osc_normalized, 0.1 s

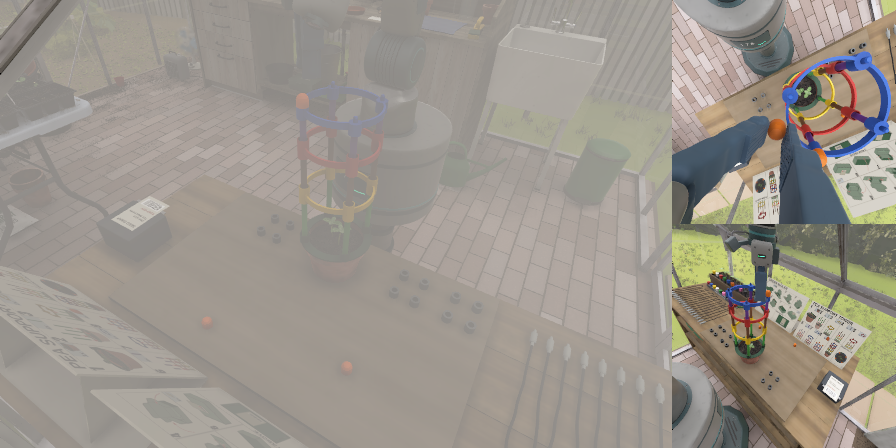R 399 71 1282, 1 0 -100, 50 87 1, 20. Base. Camera 885 570 1533, -57 -49 -66, -68 73 4

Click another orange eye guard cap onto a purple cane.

[-0.055, 0.039, 0.003, 0.000, 0.000, 0.000, 0.99, 0.000, 0.000, 0.000]
